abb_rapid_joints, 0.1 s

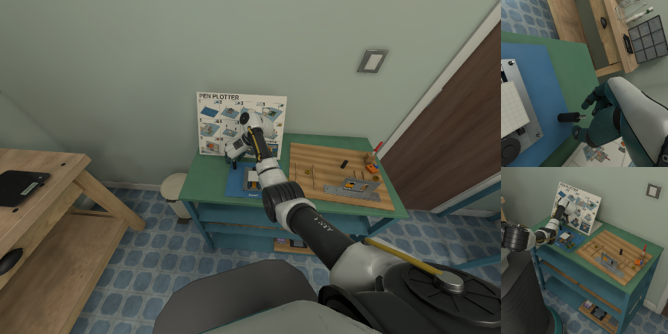R joints 49 -3 58 39 -93 -101, 621 -91 66, 33 9 -94, -22 98 1, 19, tips 15 23 125, 15 71 126, 6 44 75, -10 40 66, -21 39 60. Torso joints 358. Base. Head -15 48. Camera 84 -23 655, 62 -17 -76, -26 -97 1
MoveAbsJ [48.6,-2.6,58.2,38.9,-92.9,-100.9], vmax, fine, tool0;
g_MoveTo 19.0;
Set_thumb [15.2,23.2,124.6];
Set_index [15.1,70.8,125.5];
Set_middle [6.2,43.6,75.5];
Set_ring [-9.7,40.2,65.9];
Set_little [-21.3,38.7,59.7];
Set_torso [357.8];
Set_base [0.0,0.0,0.0];
Set_head [-14.9,48.0];

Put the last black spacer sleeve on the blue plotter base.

MoveAbsJ [48.7,-2.5,59.6,39.0,-94.1,-100.0], vmax, fine, tool0;
g_MoveTo 18.5;
Set_thumb [15.2,23.4,124.6];
Set_index [14.7,71.1,125.3];
Set_middle [6.0,43.5,75.1];
Set_ring [-9.7,40.3,65.9];
Set_little [-21.2,38.7,59.8];
Set_base [0.1,0.1,0.0];
